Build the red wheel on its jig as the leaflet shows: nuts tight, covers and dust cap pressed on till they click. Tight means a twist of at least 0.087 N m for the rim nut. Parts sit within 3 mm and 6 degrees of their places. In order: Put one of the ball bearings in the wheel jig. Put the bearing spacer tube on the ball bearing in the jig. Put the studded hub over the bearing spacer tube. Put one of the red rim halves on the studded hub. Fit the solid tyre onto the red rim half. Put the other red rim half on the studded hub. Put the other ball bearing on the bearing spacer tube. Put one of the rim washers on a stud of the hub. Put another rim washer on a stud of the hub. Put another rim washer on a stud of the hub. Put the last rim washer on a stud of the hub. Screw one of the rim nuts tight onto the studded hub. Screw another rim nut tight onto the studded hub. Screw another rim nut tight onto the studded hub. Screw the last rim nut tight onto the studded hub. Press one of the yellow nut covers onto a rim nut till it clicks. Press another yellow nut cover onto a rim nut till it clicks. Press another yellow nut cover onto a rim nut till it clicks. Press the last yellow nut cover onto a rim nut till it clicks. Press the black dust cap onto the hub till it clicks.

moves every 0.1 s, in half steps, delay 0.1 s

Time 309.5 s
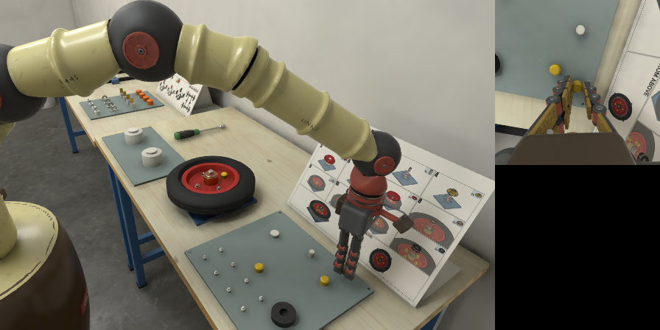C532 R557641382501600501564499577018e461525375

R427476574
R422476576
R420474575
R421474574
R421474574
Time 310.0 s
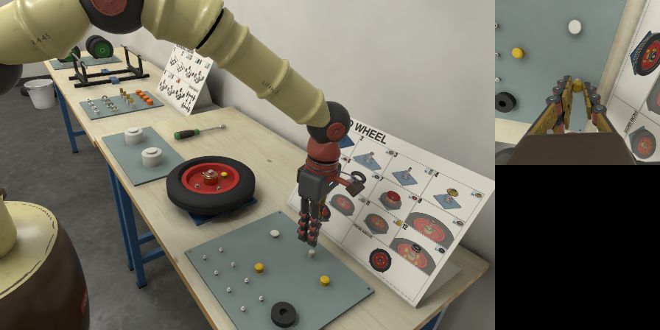C532 R538635401501600500564499577018e449510384

R422476574
R422474574
R423474572
R423476572
R421476572
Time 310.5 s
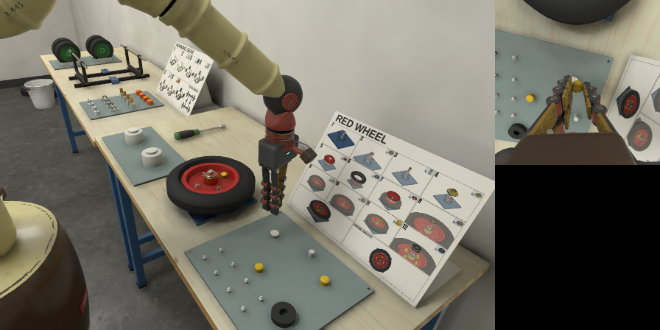C532 R518629421501600500564499577018e435500393

R421474574
R422476574
R422478574
R422480574
R422482574
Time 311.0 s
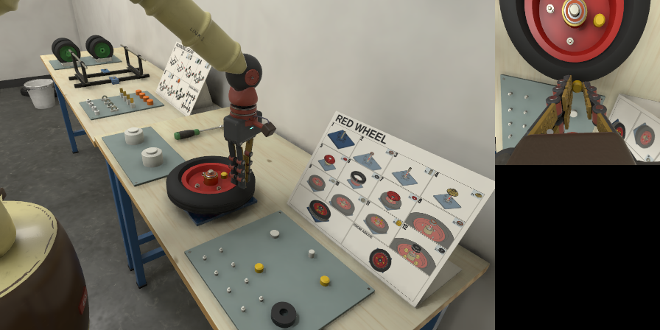C532 R497623441501600500564499577018e422493400

R422482574
R422482574
R429486568
R437496558
R453520543
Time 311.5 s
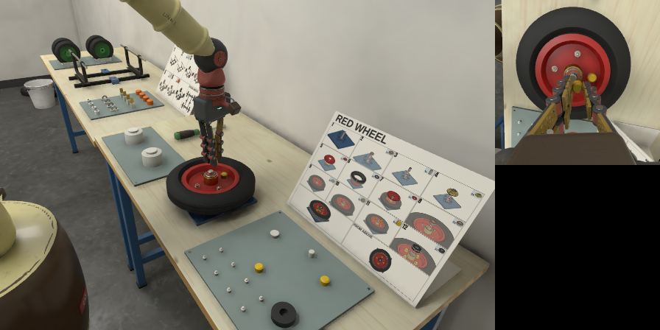C532 R477620461501600500564499577018e411489406

R468540529
R484548515
R494542504
R496522499
R497506497
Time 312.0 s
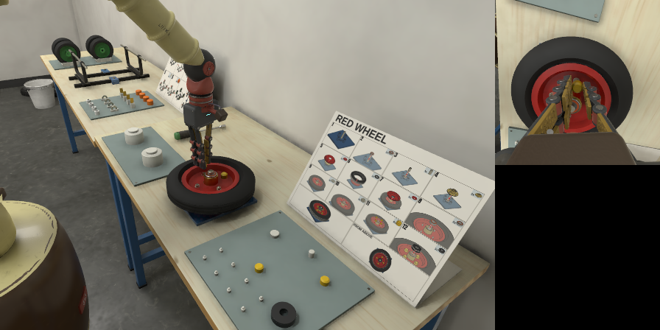C532 R470630469500600500564500577018e412493412

hold
hold
R499496497
hold
R499496496
hold
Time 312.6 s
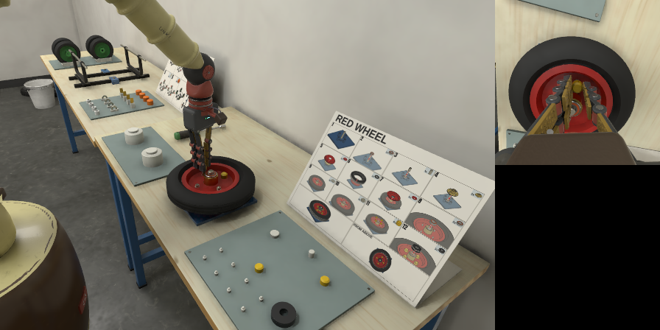C532 R470631469500600501564499577018e412493413

hold
hold
R499502496
R499510496
R499518496
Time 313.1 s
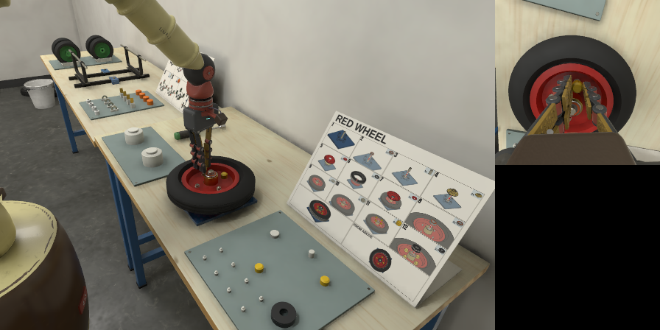C532 R470631468500600501564500577018e412493413

R499520497
R499516497
R497510497
R497508497
R497512497
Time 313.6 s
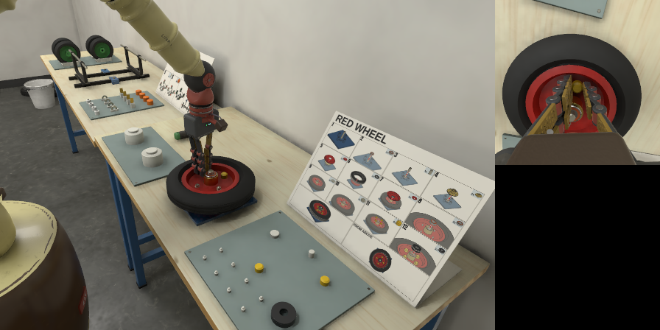C532 R470635468500600501564499577018e414495414

hold
R499510497
hold
hold
R499504497
R499498497
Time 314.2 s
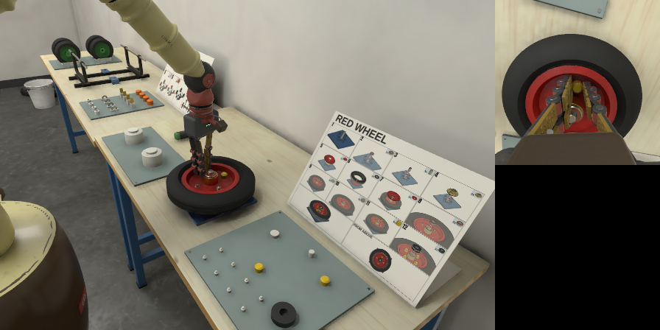C532 R470636468500600501564499577018e414496414

R499496497
R499494497
hold
hold
R499494497500500500514
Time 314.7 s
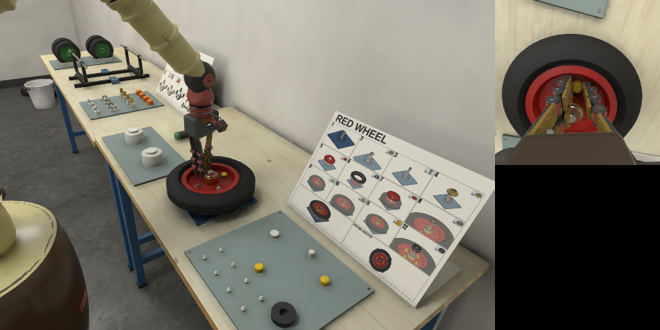C532 R470636468500600501564500577018e414496414

R499494497500500500505e507496509
Re507500509
hold
hold
hold
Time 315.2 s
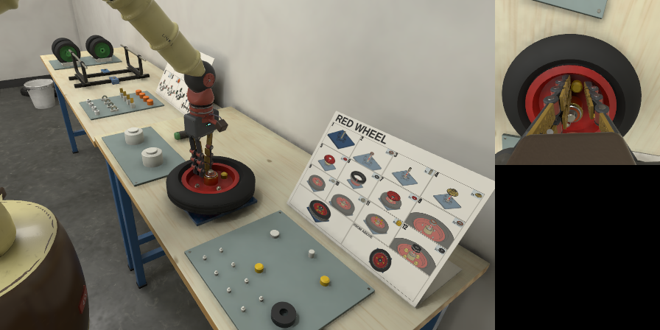C532 R470635468500600501564500577023e414495414

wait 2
R497472497
R500448494500500500504
R506432483
R513434464500502500500
R526454439500510500500
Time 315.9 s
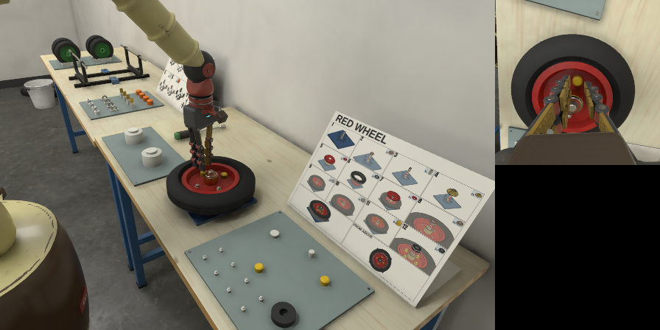C532 R470627467500600501564499577024e411491411

R539478421500518500500
R546496408500520500500
R548502402498520499500
R546506400498518499500
R546510400498518499500
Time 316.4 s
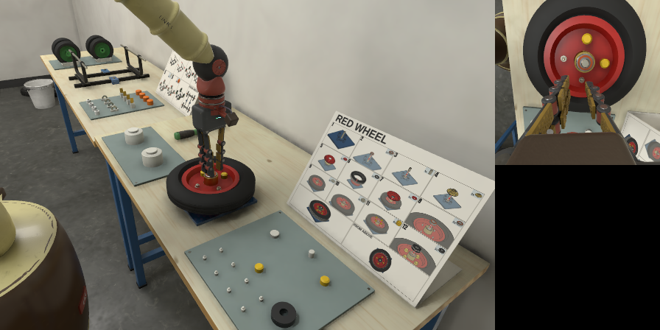C532 R481622446500600501574499567027e412487400

R546514400498518499500
R546518400498518499500
R546518402498518499500
R546520402498518499500
R546522402499518497500
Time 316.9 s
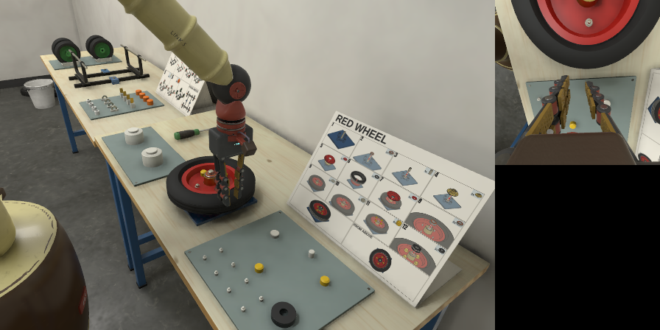C532 R493626421500600501584500554027e420489390

R546524402499518497500
R546524402498516499500
R544526405498516499500
R539528421499516497500
R529530436499512497500
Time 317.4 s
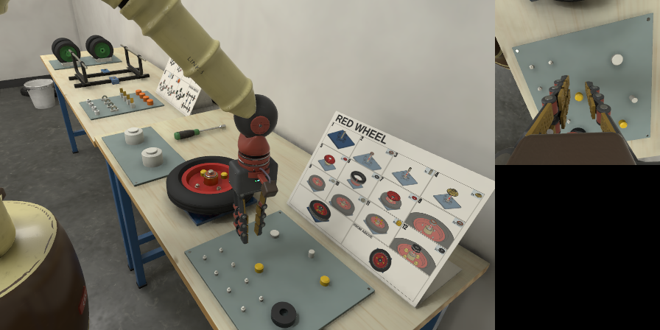C532 R506633395500600501592500540027e429494380

R518534462498506499500
R506536483498502499500
R501524496
R501506498
hold
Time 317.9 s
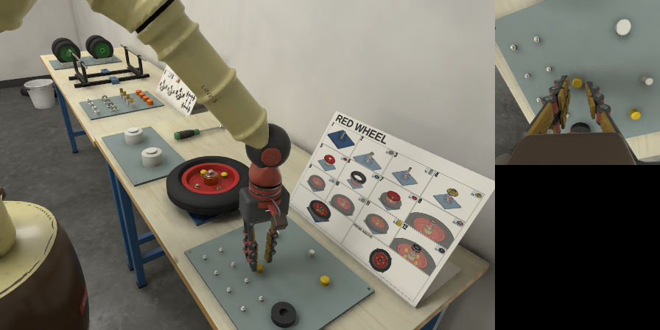C532 R511642386500600501594500534027e436499377

hold
hold
R498498499
R497498501
hold
hold
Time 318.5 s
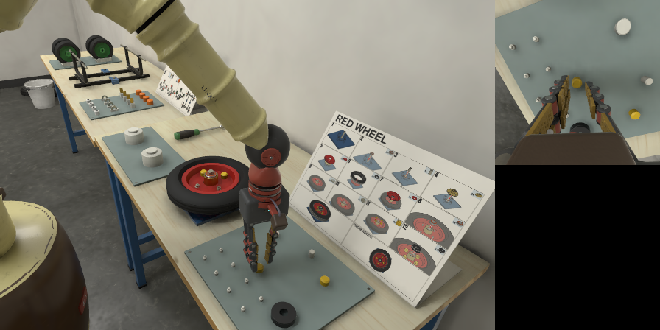C532 R511642386500600500594500534027e436499377

R498498499
hold
hold
R499504497
R497512497
R496520499
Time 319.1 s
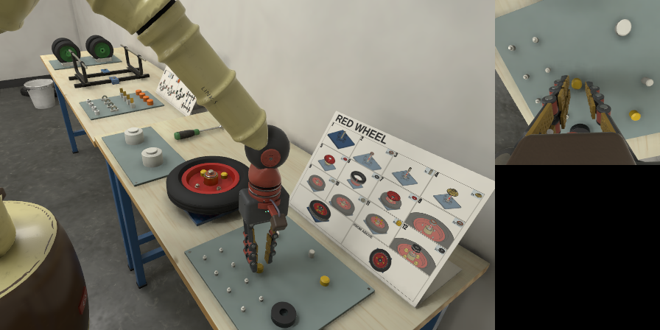C532 R511643386500600500594500534027e436500377

R498518499
R498510499
hold
hold
R499496497500500500483
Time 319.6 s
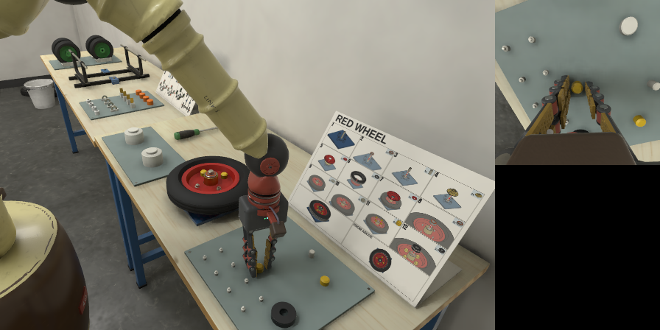C532 R511647386500600500594500534027e438502377

hold
hold
hold
hold
hold
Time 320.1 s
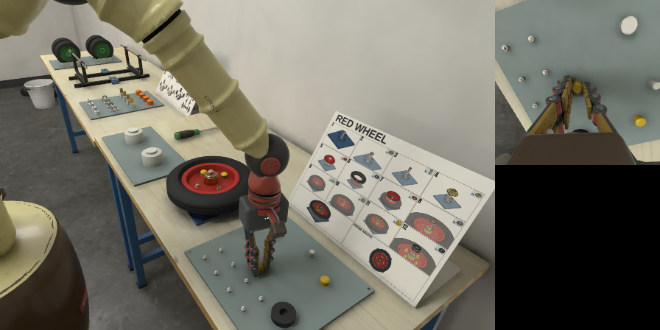C532 R511647386500600500594500534019e438502377

hold
hold
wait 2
R494478506
R490460516
R481450540
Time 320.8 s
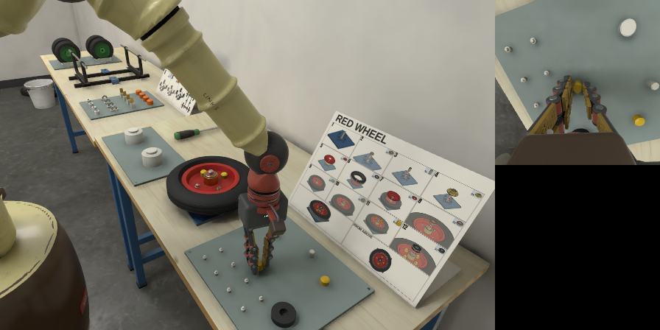C532 R510644387500600500594500534019e438501378

R469454563
R463452580500500500500
R461450586
R458450587
R458452587
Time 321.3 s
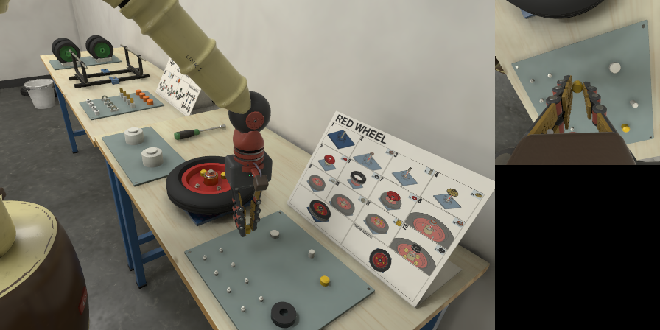C532 R502632406501600500594499534019e427493384

R459458590
R458466593
R456474595
R456480595
R459484591
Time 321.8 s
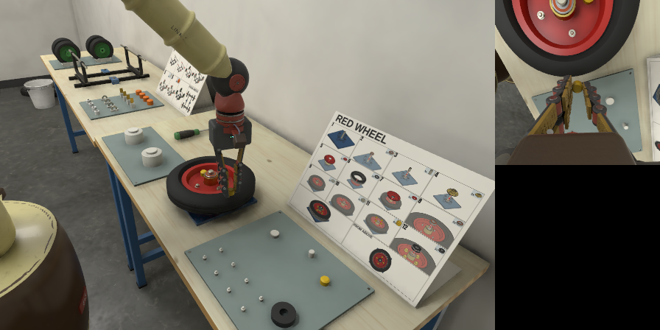C532 R491623431501600500594499534019e418488393

R461490584
R468508565
R477526547
R487538523
R495538507
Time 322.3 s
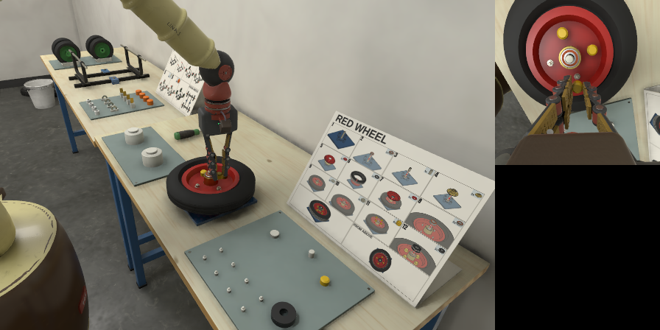C532 R483626449500600500594500534019e415490402

R498524499
hold
hold
hold
hold
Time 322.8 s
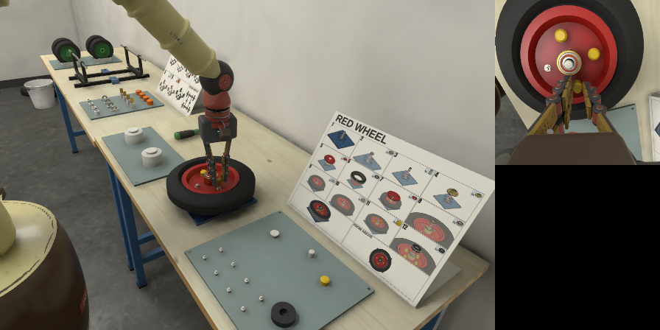C532 R482630450500600501594500534019e417492404

hold
hold
hold
R498502495
R498510493
R498520493
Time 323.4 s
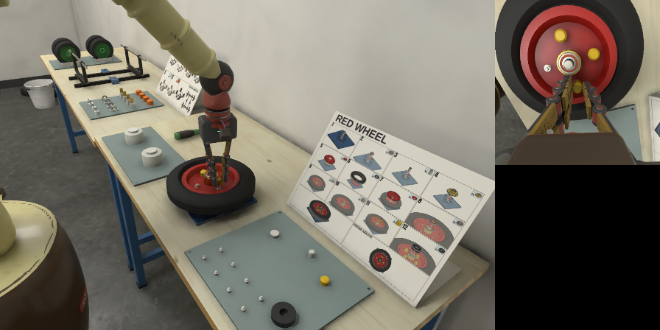C532 R483631450500600501594499534018e418492404

R498528495
R498534495
R500526500
R499506497
R498508495
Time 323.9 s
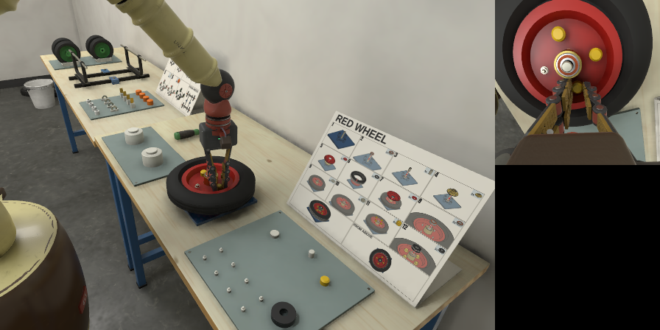C532 R483636450500600500594500534019e420495406

R498510495
hold
hold
R497504497
R497498497
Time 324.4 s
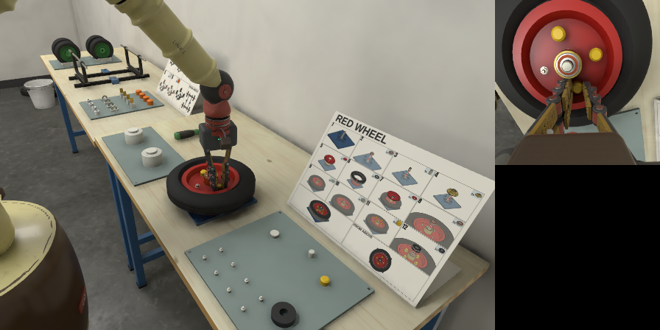C532 R483636450500600501594499534019e420495406

R497496497
hold
R498494495
hold
hold
R497494497500502500515
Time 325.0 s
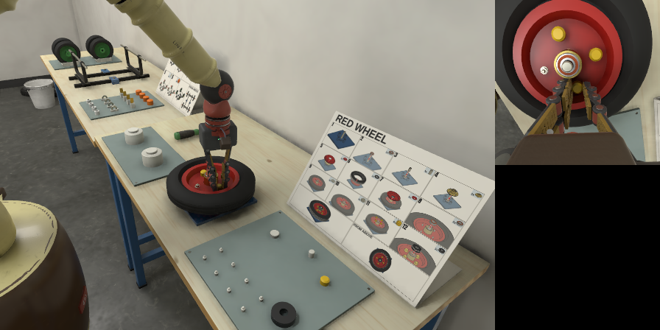C532 R483636450500600501594499534019e419495405

R497494497500502500505
hold
hold
R499494497
hold
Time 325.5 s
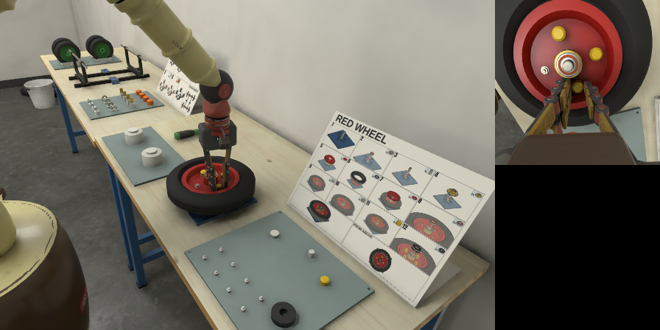C532 R482636449500600501594499533024e419494405

hold
hold
R499474497
R499448496500500500504
R507434486
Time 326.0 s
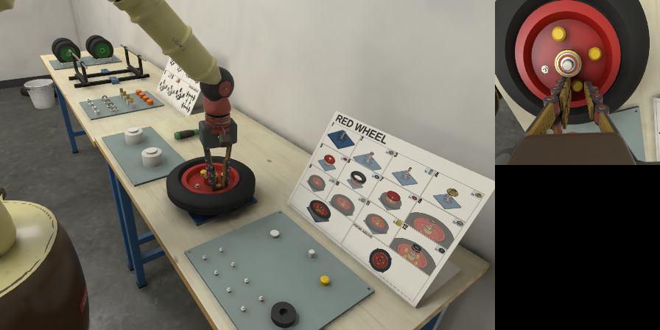C532 R483631449501600501594499533024e417492404

R516440474500502500500
R533460461500512500500
R543484450500526500500
R555504435499532502500
R566510424500534500500
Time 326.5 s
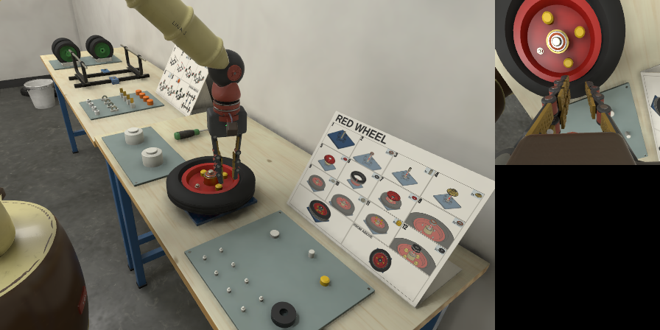C532 R490623440500600501598499522028e417490399

R569512419500534500500
R569510419498534499500
R569512419499534497500
R570514417499534497500
R570514417499534497500
